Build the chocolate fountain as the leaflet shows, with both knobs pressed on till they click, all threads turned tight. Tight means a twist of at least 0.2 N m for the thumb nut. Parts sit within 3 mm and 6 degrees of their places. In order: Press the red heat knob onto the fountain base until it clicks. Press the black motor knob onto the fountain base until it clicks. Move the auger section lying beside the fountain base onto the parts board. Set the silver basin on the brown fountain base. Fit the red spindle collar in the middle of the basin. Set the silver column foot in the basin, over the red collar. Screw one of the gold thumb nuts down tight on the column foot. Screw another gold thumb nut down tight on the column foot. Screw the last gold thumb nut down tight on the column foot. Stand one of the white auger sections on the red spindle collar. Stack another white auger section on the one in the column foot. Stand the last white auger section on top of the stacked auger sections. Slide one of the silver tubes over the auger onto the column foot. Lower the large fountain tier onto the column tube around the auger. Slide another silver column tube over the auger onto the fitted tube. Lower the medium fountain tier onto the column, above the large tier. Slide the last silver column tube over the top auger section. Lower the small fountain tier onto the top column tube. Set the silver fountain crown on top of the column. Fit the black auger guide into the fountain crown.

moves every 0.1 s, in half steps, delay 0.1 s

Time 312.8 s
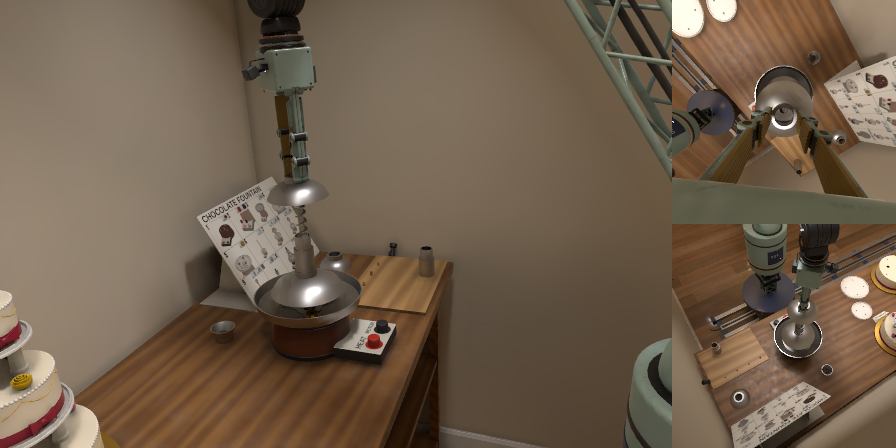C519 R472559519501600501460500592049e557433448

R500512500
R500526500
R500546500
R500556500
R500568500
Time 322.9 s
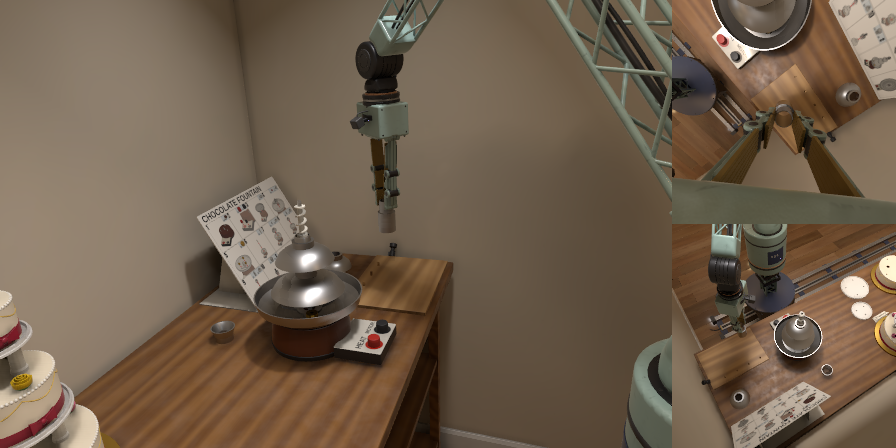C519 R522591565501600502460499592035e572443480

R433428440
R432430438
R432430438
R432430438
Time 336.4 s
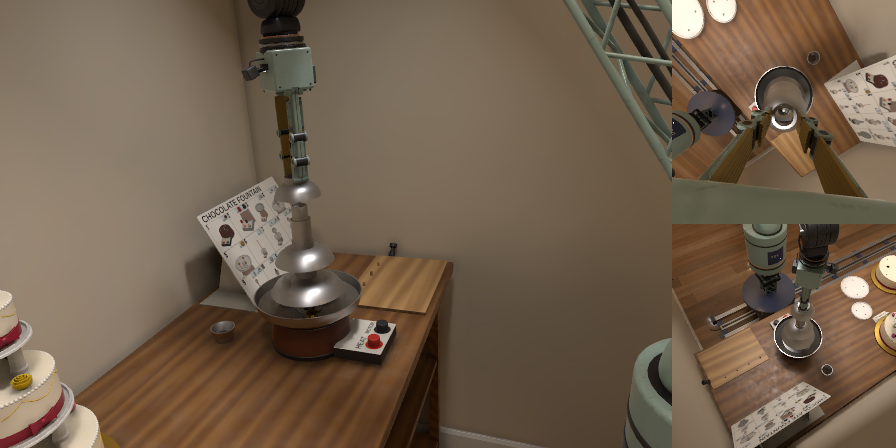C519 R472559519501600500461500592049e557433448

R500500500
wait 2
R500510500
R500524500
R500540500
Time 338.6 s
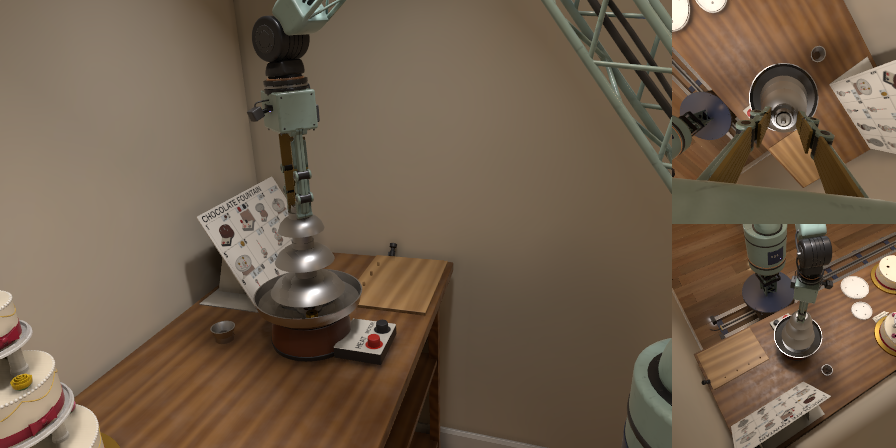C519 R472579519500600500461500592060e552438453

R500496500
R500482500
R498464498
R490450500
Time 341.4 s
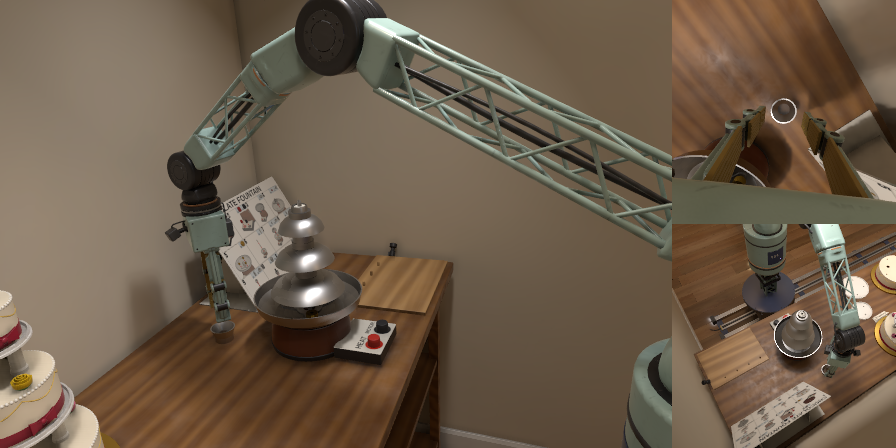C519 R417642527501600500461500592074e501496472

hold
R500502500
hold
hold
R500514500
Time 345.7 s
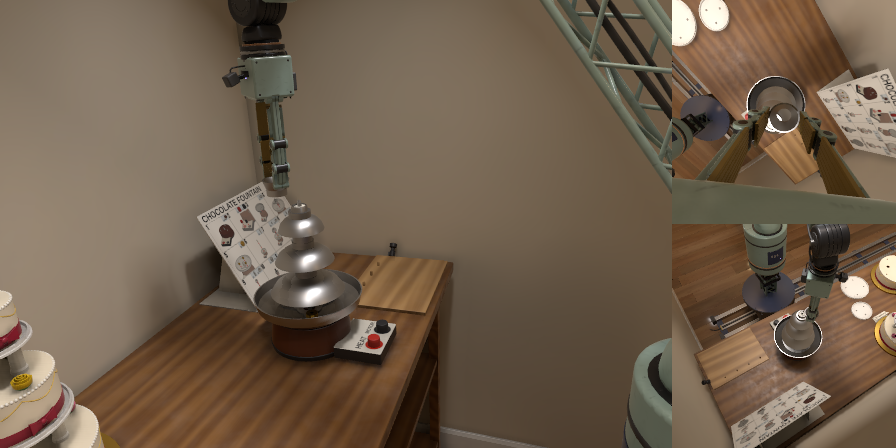C519 R463560520498600501460498592058e552437450

R540494496
R530516498
R514530499
R506530499
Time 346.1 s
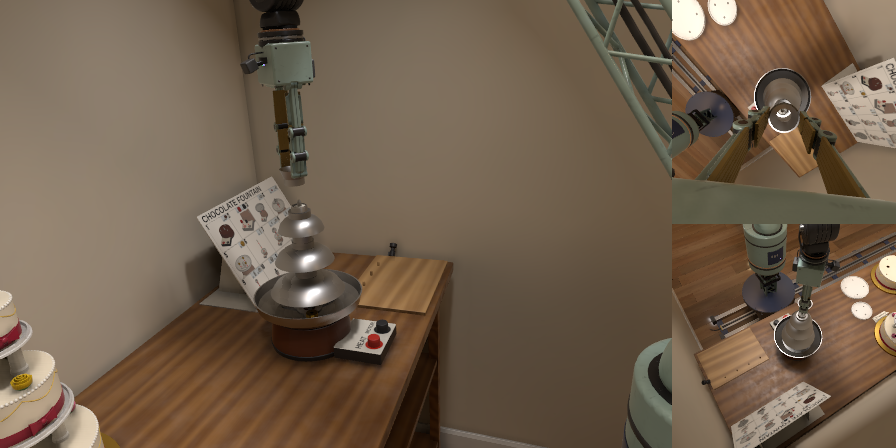C519 R472557519499600500460499592058e558433448

R500526500
R500518500
R500510500
R500506500
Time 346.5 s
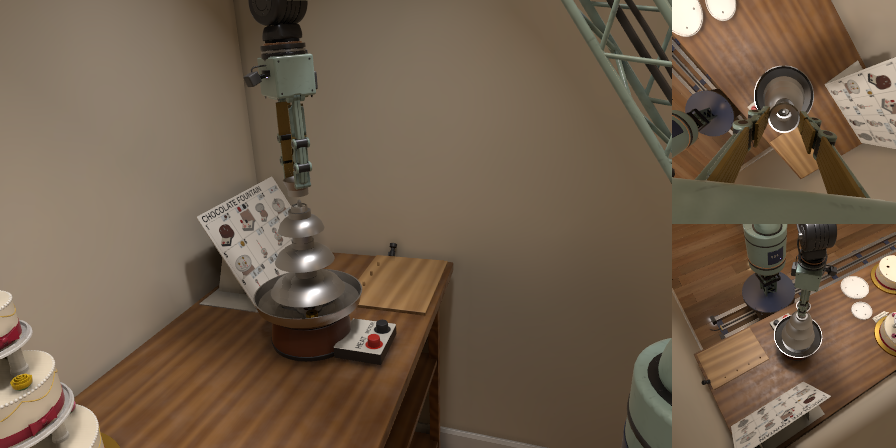C519 R472563519500600500460500592058e557434449

R500504500
hold
hold
hold
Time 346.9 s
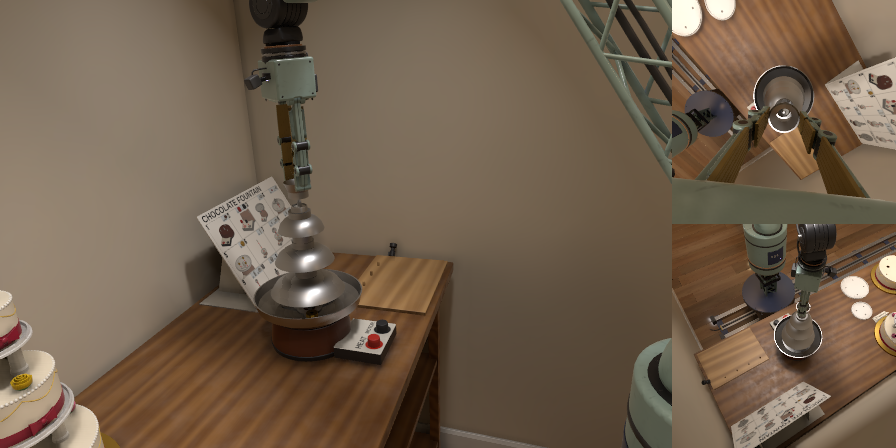C519 R472564519500600500460500592058e556434449

R500502500
R500504498
R498508498
R498508498
R498508500
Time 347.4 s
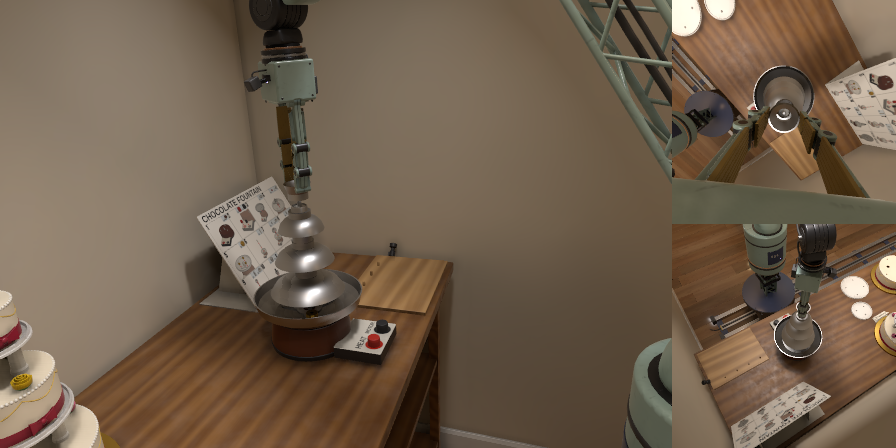C519 R472565519500600500460500592058e556434449

R500508500
R500508500
R502510500
R500508500
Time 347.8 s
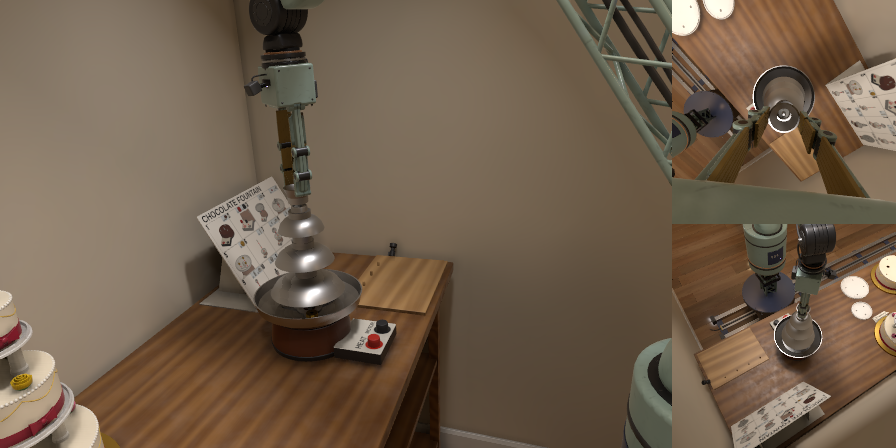C519 R472567519500600500460500592058e555435450

R500508500
R500508500
R500510500
R500510500
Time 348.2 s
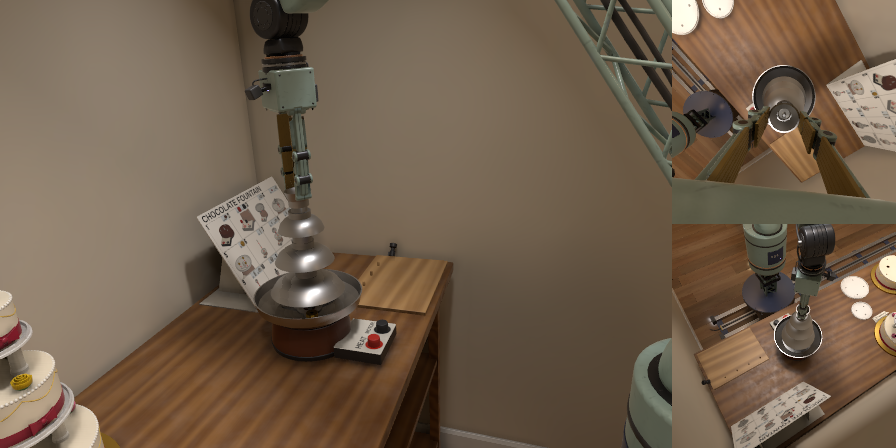C519 R472569519500600500460500592058e555435450

R500508500
R500508500
R500508500
R500508500
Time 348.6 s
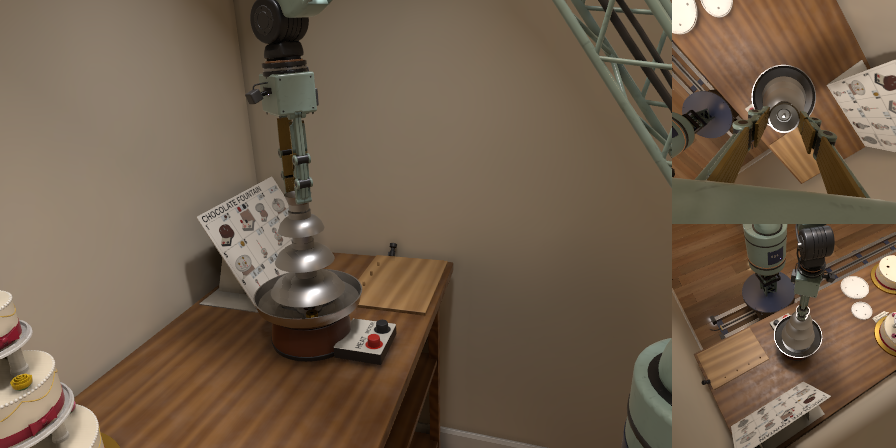C519 R472571519500600500460500592058e554435450

hold
hold
R500500500500500500511
hold
hold
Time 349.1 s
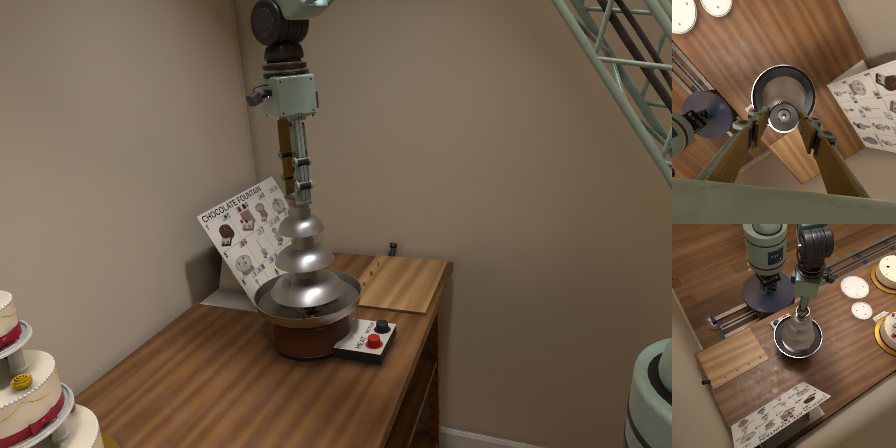C519 R472571519500600500460500592063e554436451

hold
R500498500
R500482500
R502466502
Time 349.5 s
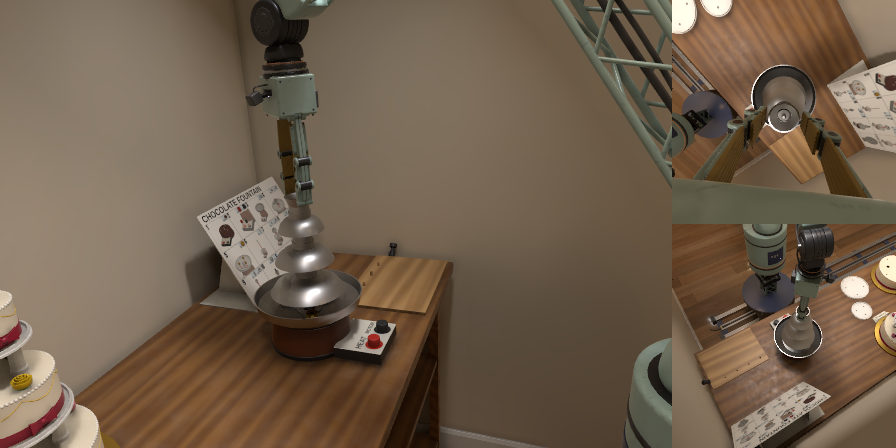C519 R472570519500600500460500592069e554435450

R509456513500498498500
R514460528502496498500
R527478552501492496500
R541498571503488493500
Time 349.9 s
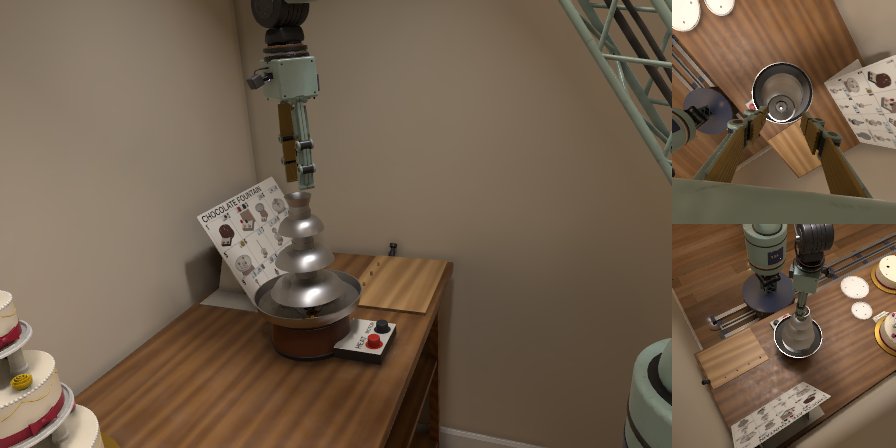C519 R475562524501600501457500590069e557435451

R549520590503486493500
R550534592504484491500
R552540593506482491500
R550548592508482490469
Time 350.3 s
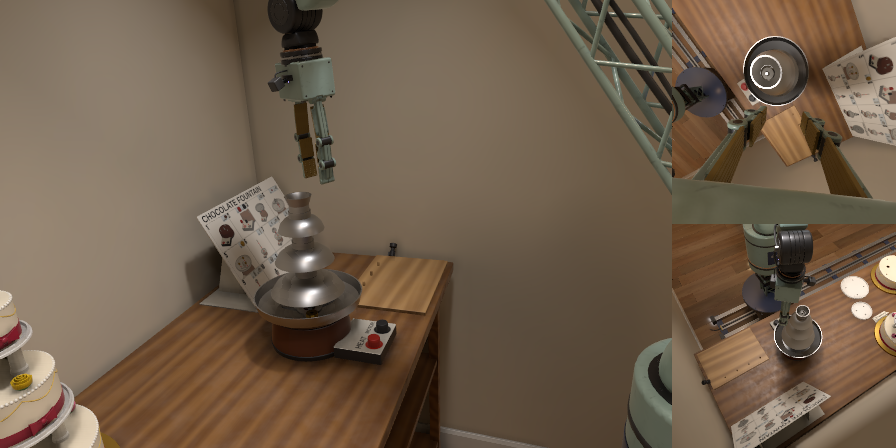C519 R484567541506600503448501586069e557438459

R551550590509482492500
R549556590511482492500
R549558588511482492500
R549560588511482492500
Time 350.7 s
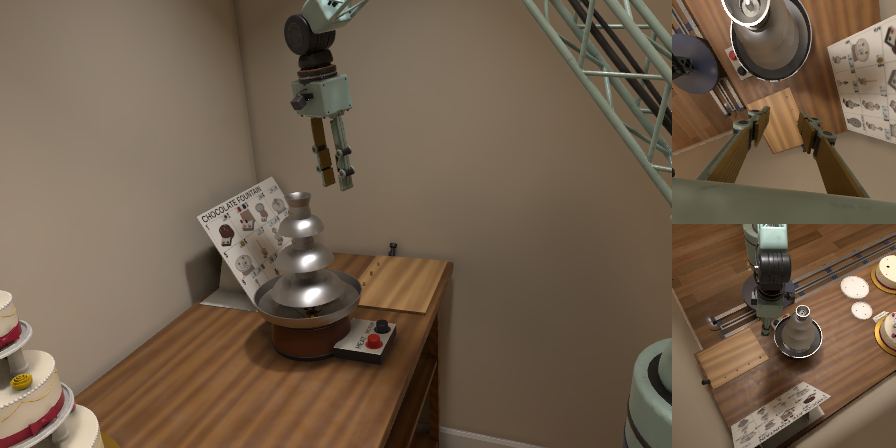C519 R495579561511599508436501577043e556446473

R548560586511482492500
R546562586511482492500
R546562584511482494500
R546564584513482493500
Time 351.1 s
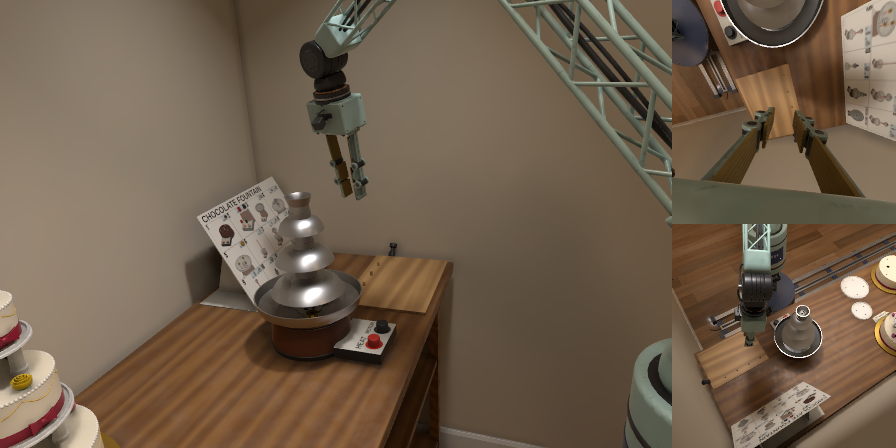C519 R505591579515598514427501568038e556454484

R546566582513480493500
R544568583513480493500
R544570583513482493500
R543570581513482495500
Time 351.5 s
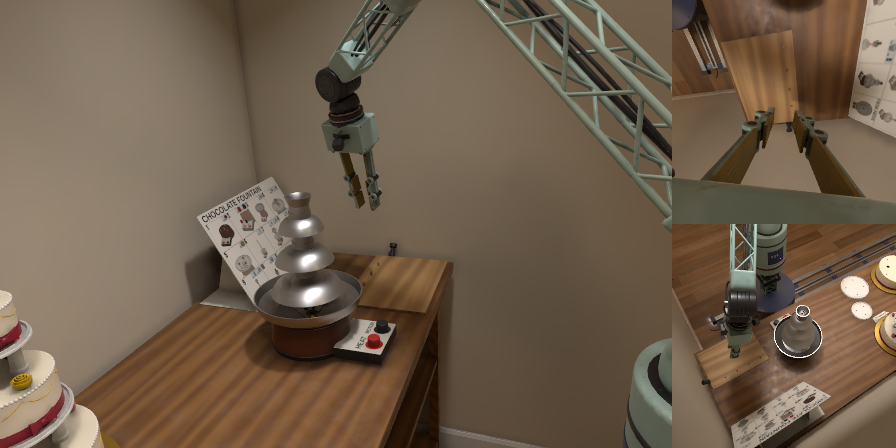C519 R514603594517596521420501559038e556460491

R541572579511482496500
R542574577511480496500
R539576578513480495500
R539576572513482495500
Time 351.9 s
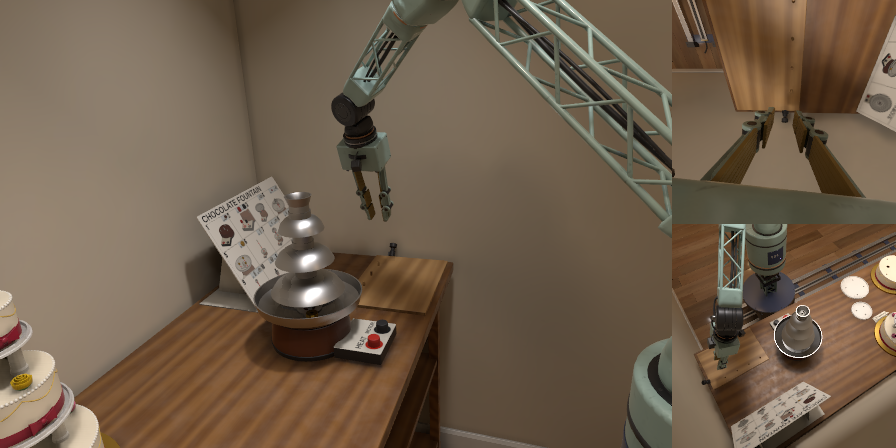C519 R522618611517594528412501548038e557469502

R533572563512484498500
R528568556512486498500
R521558545510490498500
R515550534506492499500
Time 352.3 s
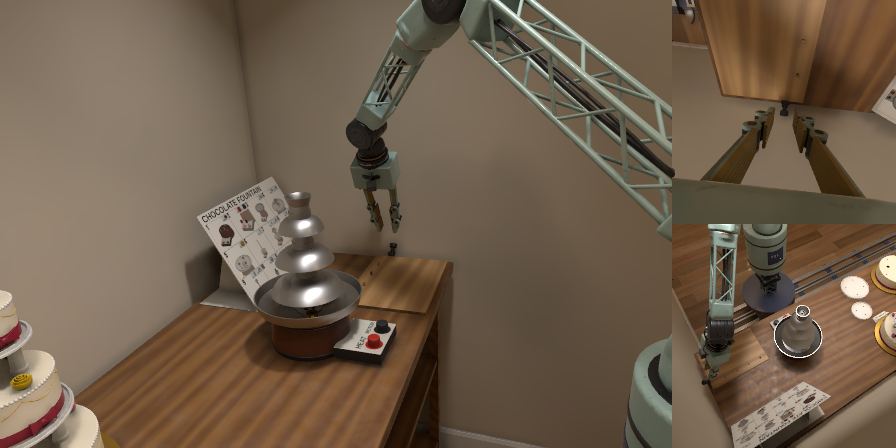C519 R529633624516592536408501539038e559479512

R511540522
R508532517504498501500
R502524512
R502516508
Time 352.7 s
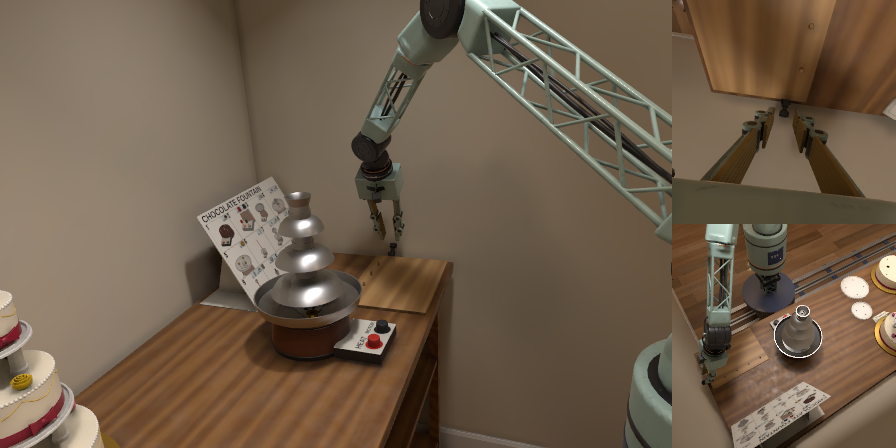C519 R531641628515591538407500537038e559486517

R501510504
hold
R500504500
R500502500
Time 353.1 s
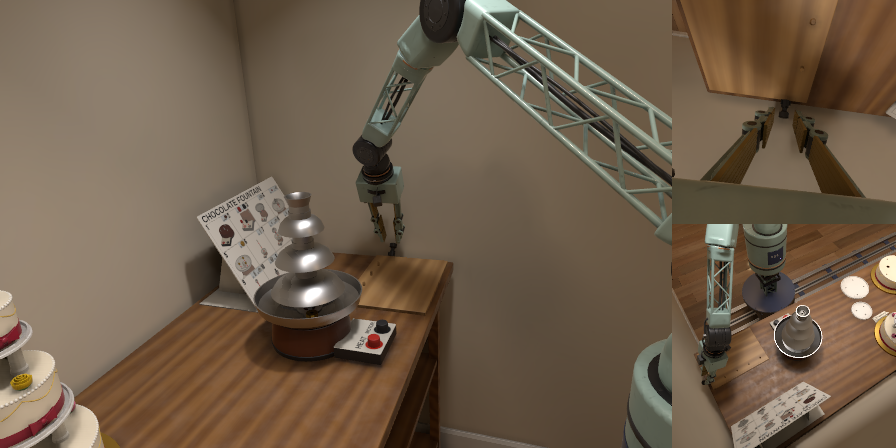C519 R531643629515591538407500537038e559487518

hold
hold
R501514506
R502528512
R505538513
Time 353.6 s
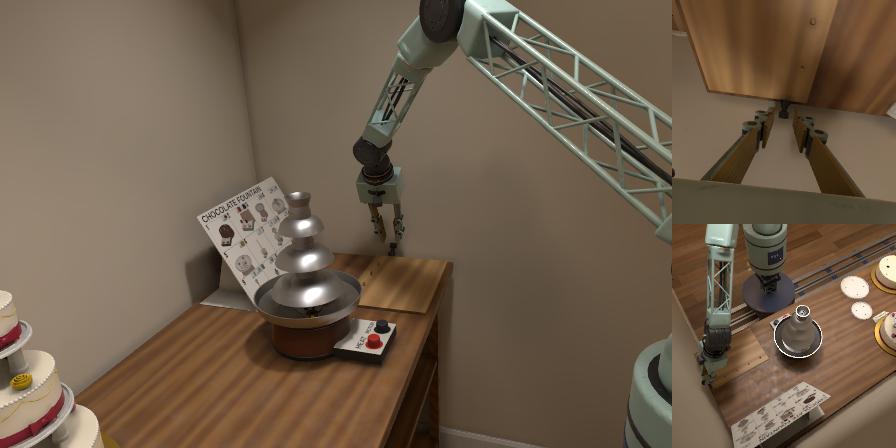C519 R531643629515591538407500537038e559488518

R504532511
R504524509
R504522509
R503512505
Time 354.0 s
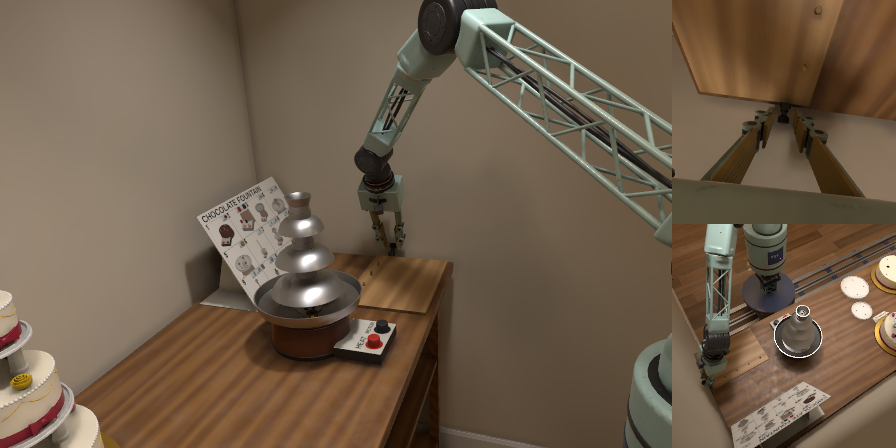C519 R532651632515591538407500537038e558494522

hold
R500498500
R500500500500500500473
hold
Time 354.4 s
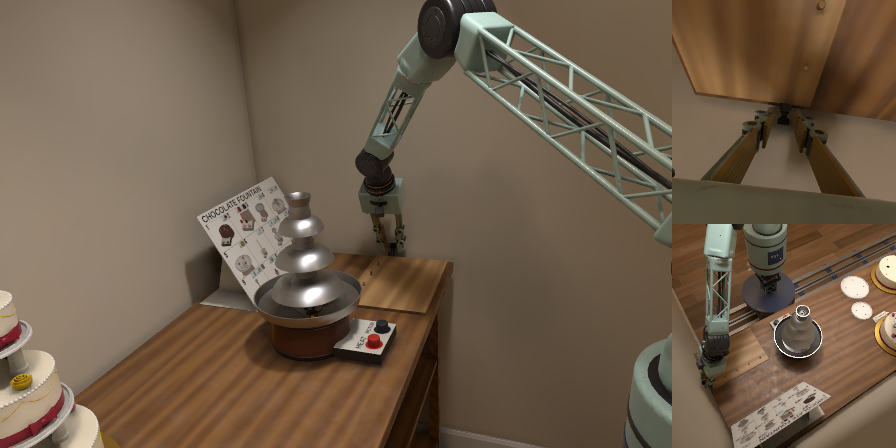C519 R532652633515591538407500537038e558495523

hold
hold
hold
hold
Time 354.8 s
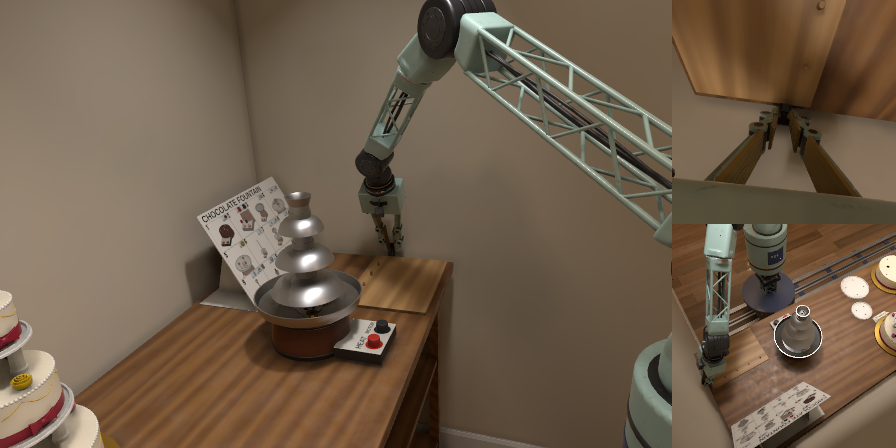C519 R532652633515591538407500537022e558495523

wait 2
R497484495
R495468487
R494460483502502500500
R495470485504506497500
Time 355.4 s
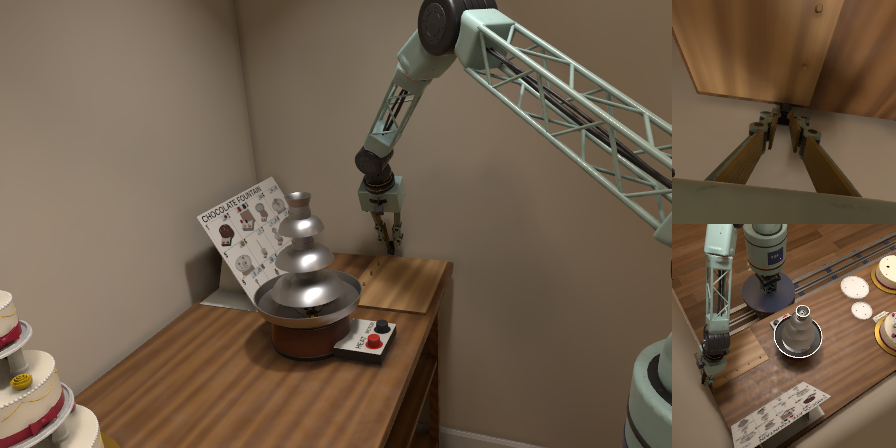C519 R532649631514591539407499537022e559492521

R495474487505510497500
R495468485509516494500
R496462478514522491500
R494456473518526486500
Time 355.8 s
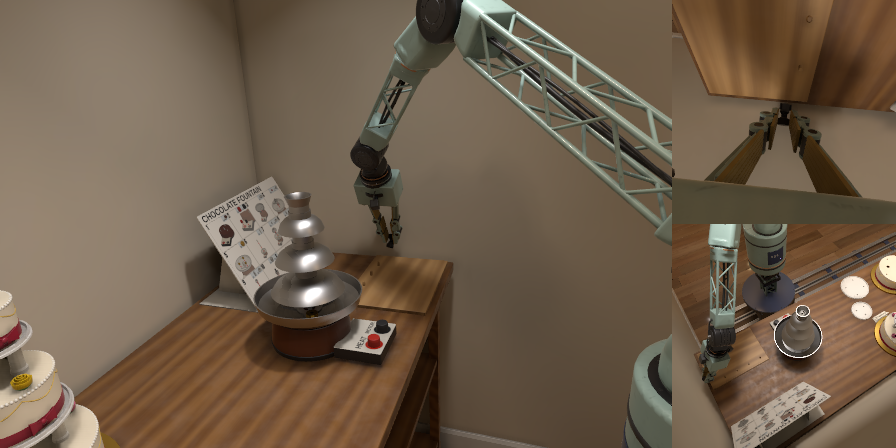C519 R531641628520589542410499544022e555486515

R495452464519530484500
R495454458521532483500
R498462451521534481500
R499472447518534480500
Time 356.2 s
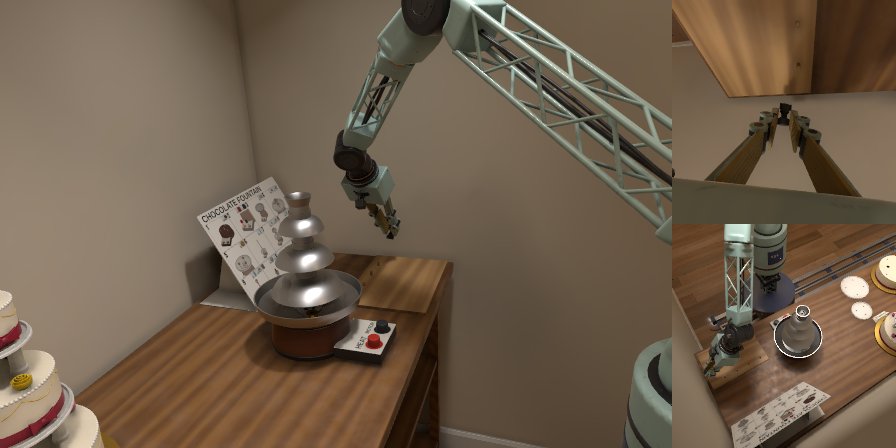C519 R530633621534581548420499560022e548483509

R503498444516534478500
R505520446516534476500
R505542456516534476500
R504552469515532474500
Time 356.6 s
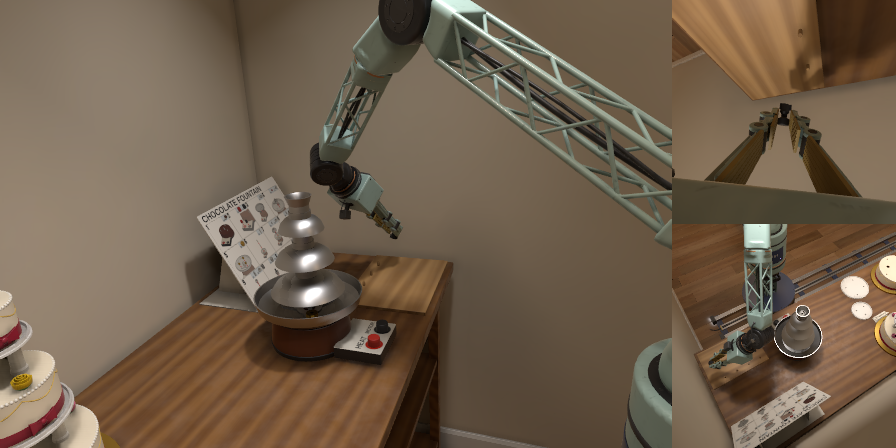C519 R531631610554570547435499576022e536489504

R504554481512530477500
R503550487510524480500
R503540493507518484500
R502534498508514488500
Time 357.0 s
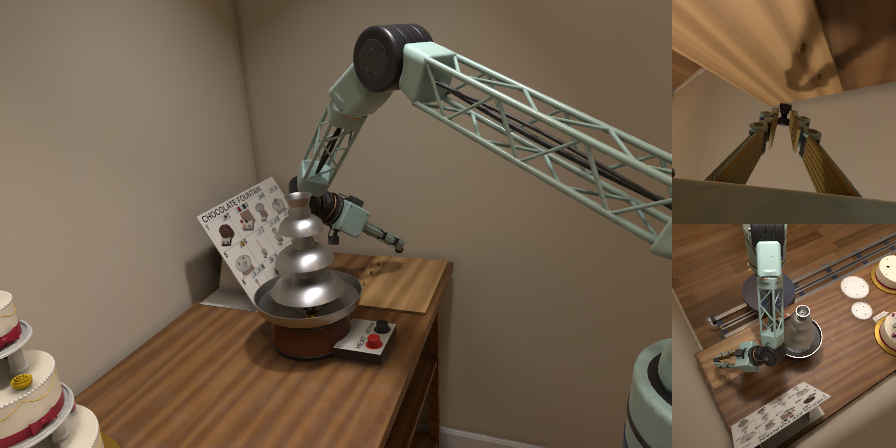C519 R531641605573557538453500588022e525510509

R502530498505510493500
R502528498503506495500
R502524498
R500518500
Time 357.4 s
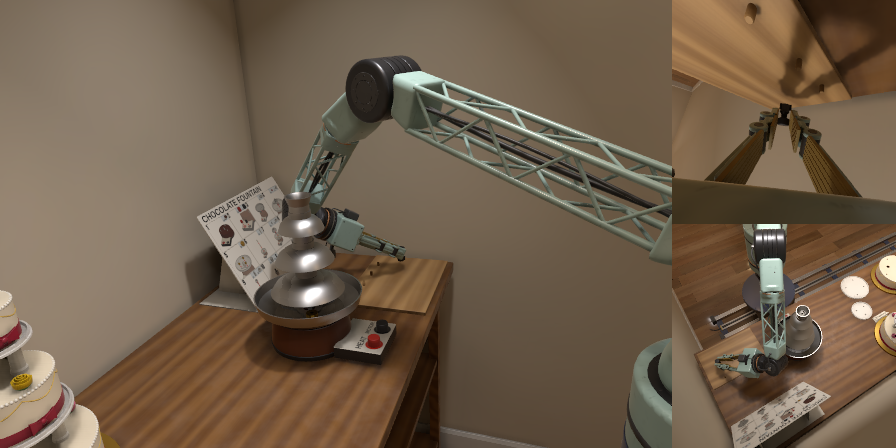C519 R532648605579551534461500592022e520524512

R500512500
R498508500
R500504500
hold
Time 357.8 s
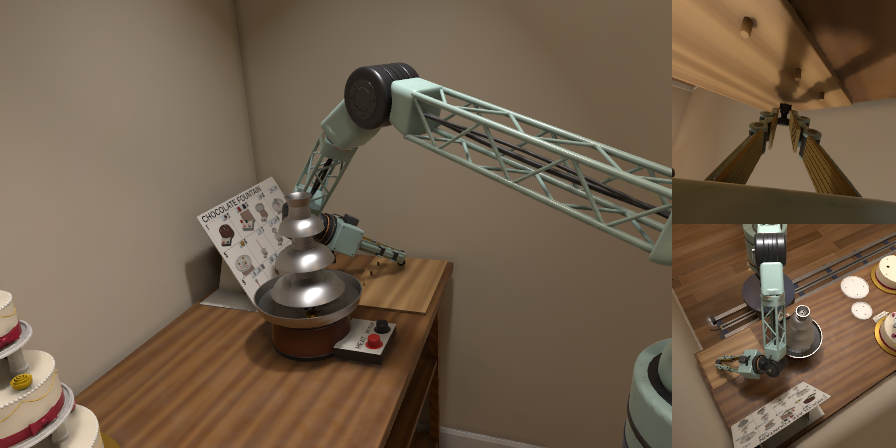C519 R532650605579551534460500592022e520525512

hold
R500502500
R500504500
R500506500
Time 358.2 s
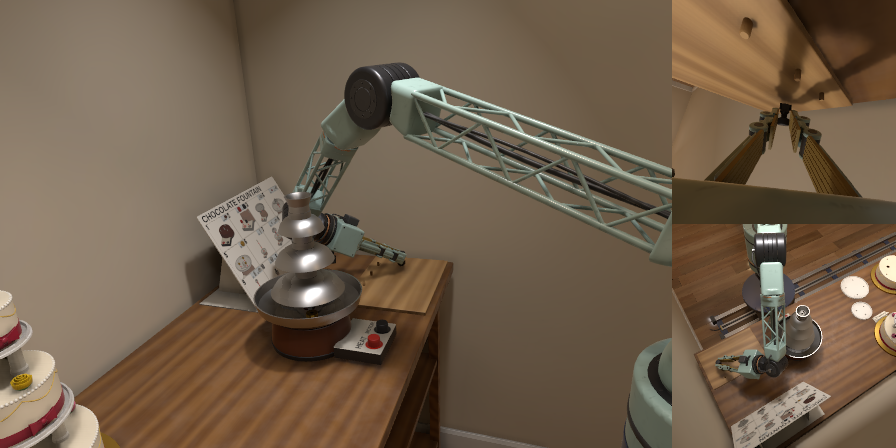C519 R532650605579551534460500592022e520525512

R500508500498500502500
R500508500
R500508500
R500508500
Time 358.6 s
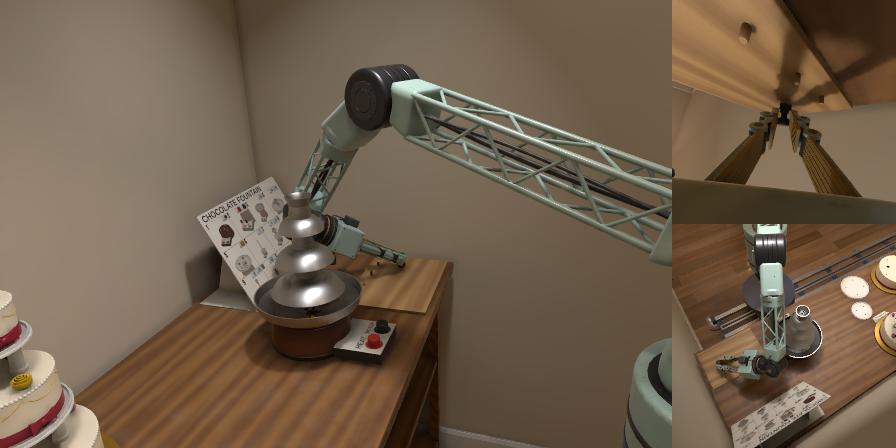C519 R532652605579552534460500592022e520526512

R500508500
R500506500
hold
hold
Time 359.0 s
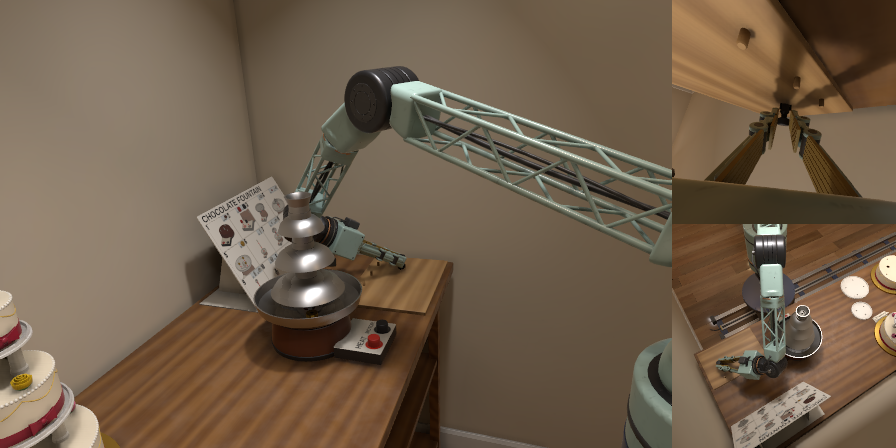C519 R532653605579551534460500592022e520527512

R500500500
hold
hold
hold
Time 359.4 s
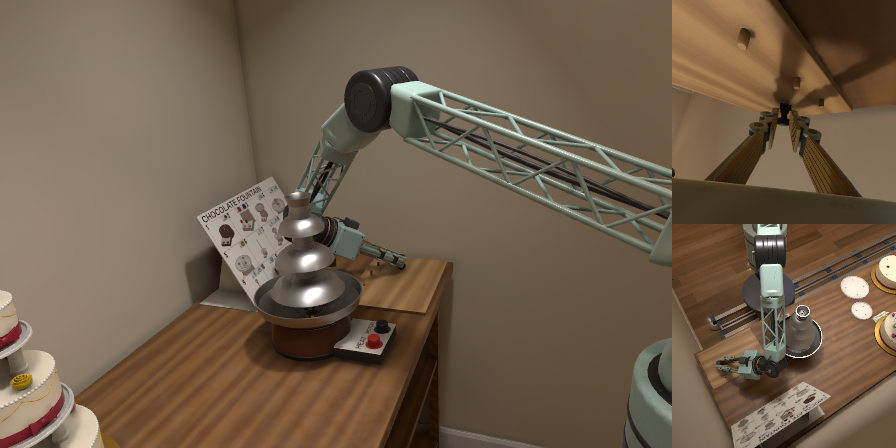C519 R532653605578552534460500592022e520526512

hold
hold
R500500500500500500516
hold
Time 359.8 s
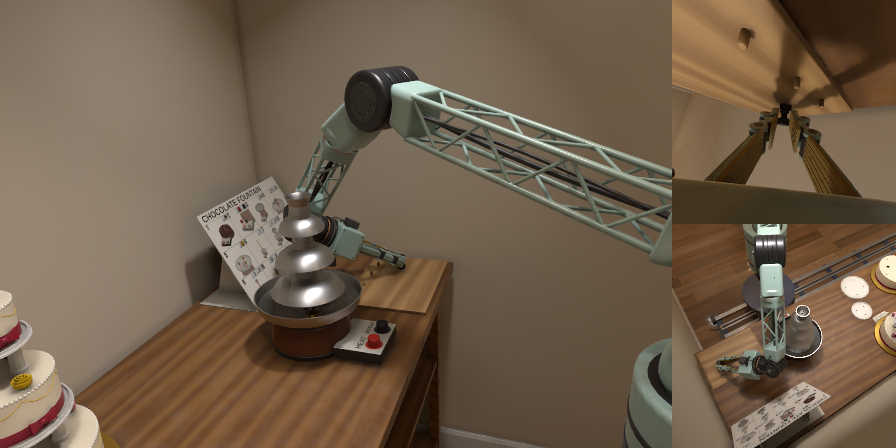C519 R532653605579552534460500592022e520526512

hold
hold
hold
hold
R500500500498500502500
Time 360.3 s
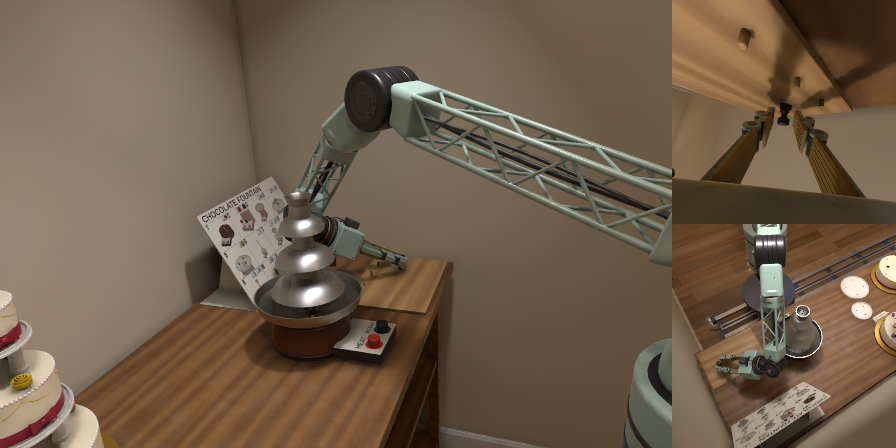C519 R532653605579552534460500592039e520526512

R500498500498500509500
R502496502493500518500
R504492501489500525500
R504490501486500531500
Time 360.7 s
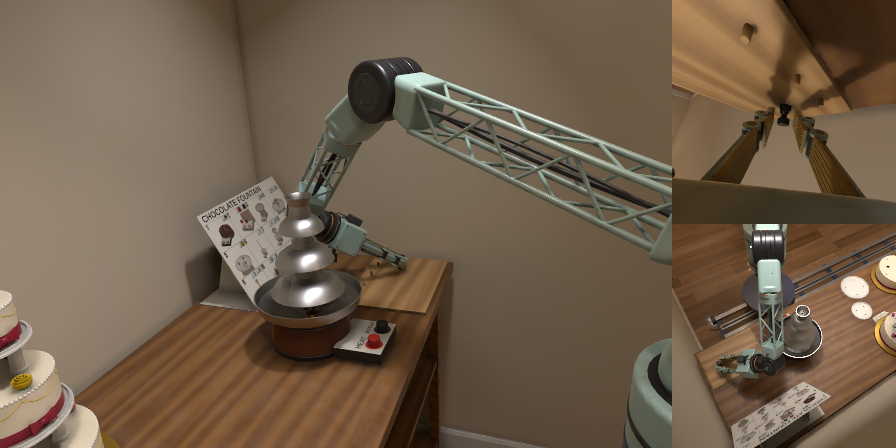C519 R532653605573561532460500592039e524519513

R504490501485500536500
R505492503483500538500
R507492505482500541500
R507492503482502541500
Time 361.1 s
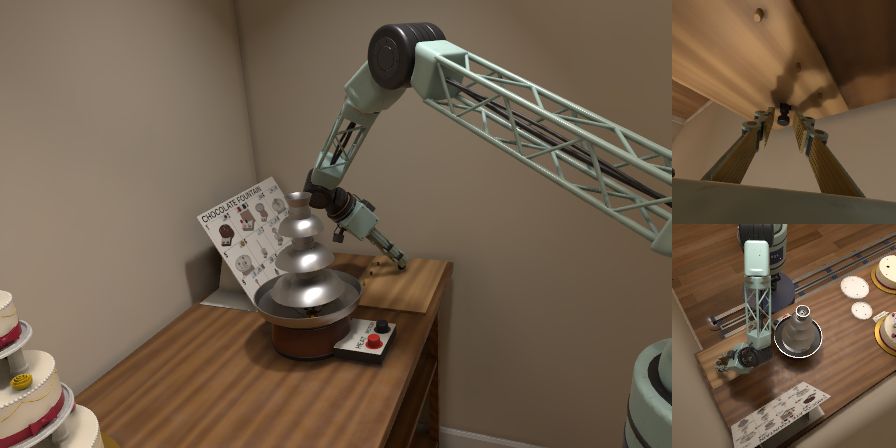C519 R533651605556579525460500591039e536503514

R507492503482502541500
R507496503482500541500
R509496504482500541500
R507496505483500538500
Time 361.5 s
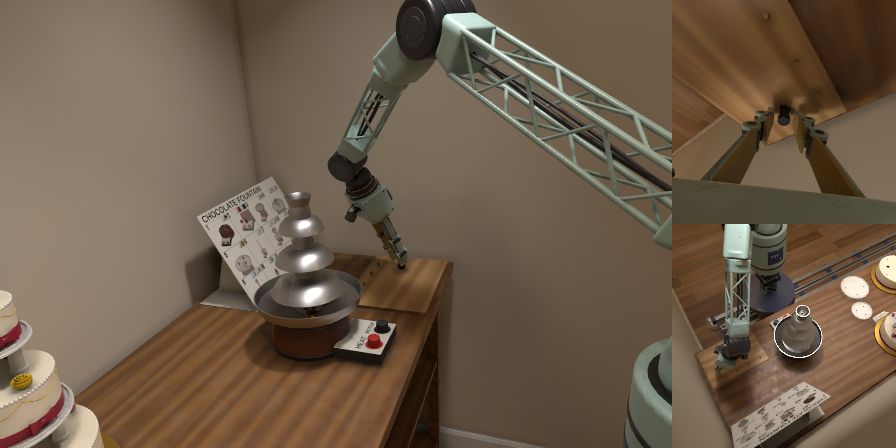C519 R535650606533593515460500592039e551493517

R507496505483500536500
R507496505486500533500
R507498505488500529500
R504500501490500522500
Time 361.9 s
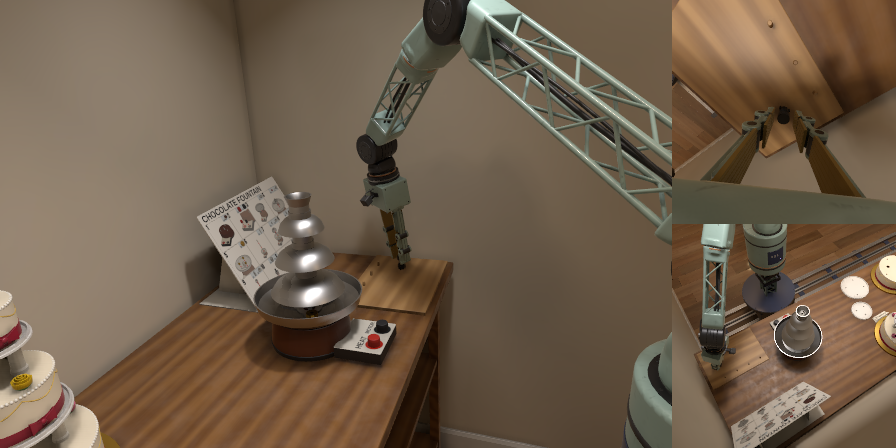C519 R536649607512599506460499591039e563488521

R502502502491500518500
R502500502493500514500
R502502502496500509500
R500502500497500507500
